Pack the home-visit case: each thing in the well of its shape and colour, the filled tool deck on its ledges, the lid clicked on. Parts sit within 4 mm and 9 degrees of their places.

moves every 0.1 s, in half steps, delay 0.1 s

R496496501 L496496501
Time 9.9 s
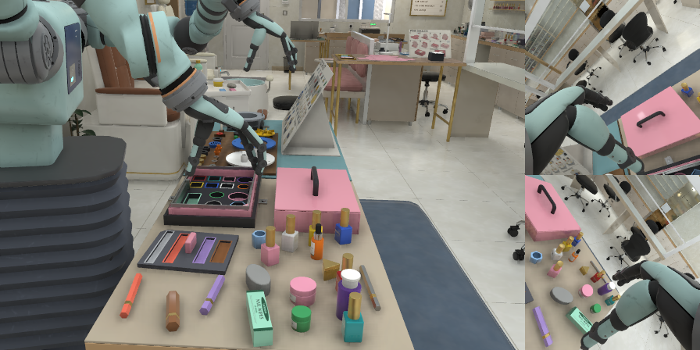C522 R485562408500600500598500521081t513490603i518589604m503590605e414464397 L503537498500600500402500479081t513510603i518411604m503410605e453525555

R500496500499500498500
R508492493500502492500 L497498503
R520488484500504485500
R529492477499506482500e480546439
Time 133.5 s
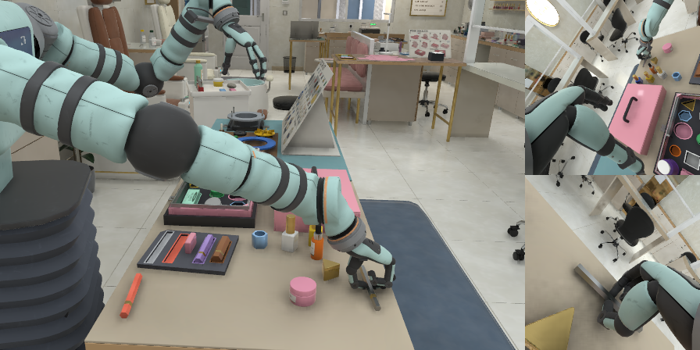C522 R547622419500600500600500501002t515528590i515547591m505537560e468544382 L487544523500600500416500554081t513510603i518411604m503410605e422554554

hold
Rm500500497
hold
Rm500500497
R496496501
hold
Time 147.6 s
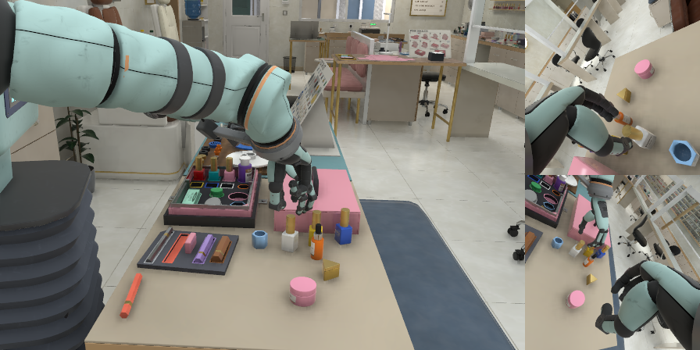C522 R509574399500600500562500579011t514523590i515556592m505537562e443511333 L514597453500600500431500573037t513485604i518436605m504436605e438557512

hold
hold
L496510501t500495500i500505500m500505500
L494522502500502500500
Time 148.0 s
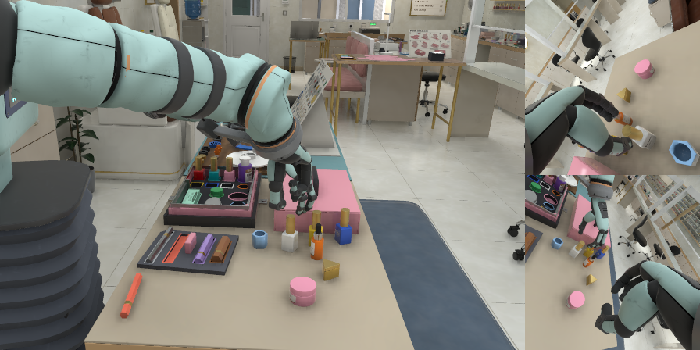C522 R509573400500600500562500579011t514523590i515556592m505537562e443511333 L514597453500600500431500573036t513485604i518436605m504436605e438557512

L494526502i500505500m500505500
L496528501t500496500i500505500m500505500
L498524501t500496500i500505500m500505500
L496516501t500496500i500505500m500505500
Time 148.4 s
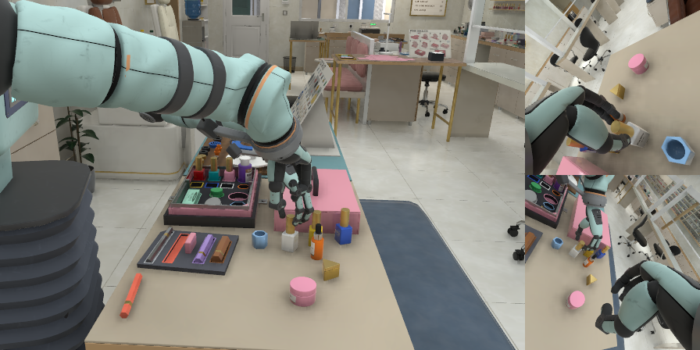C522 R509573399500600500562500579011t514523590i515556592m505537562e443511333 L513604453500600500432500573024t513480604i518443605m504443605e437559511

L497506503t500496500i500505500m500505500
L497500503t500496500i500505500m500505500
Lt500496500i500505500m500505500
Lt500496500i500506500m500505500
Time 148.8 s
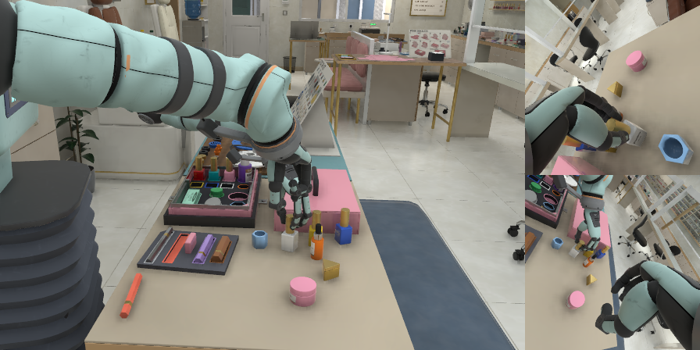C522 R509573399500600500562500579011t514523590i515556592m505537562e443511333 L513606453500600500432500573014t513475605i518449606m504449605e437560510

Lt500498499i500502499m500500499
Lt500494498i500504498m500501499
Lt501489496i499505497m500502498
Lt501488497i499506498
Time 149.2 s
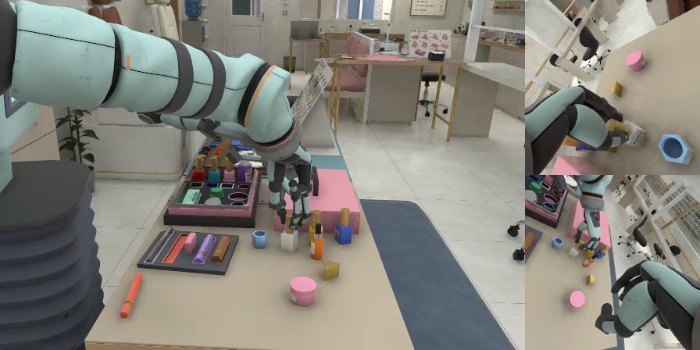C522 R509573399500600500562500579011t514523590i515556592m505537562e443511333 L513606453500600500432500573012t513475604i518450605m504450605e437560510

Li499507498m500504499
hold
Lt501491497
hold
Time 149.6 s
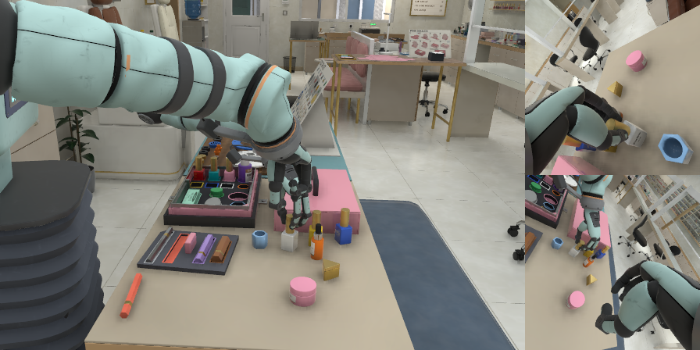C522 R509573399500600500562500579011t514523590i515556592m505537562e443511333 L513606453500600500432500573011t513474604i517450605m503450605e437560510

hold
L498494499
hold
L496496501
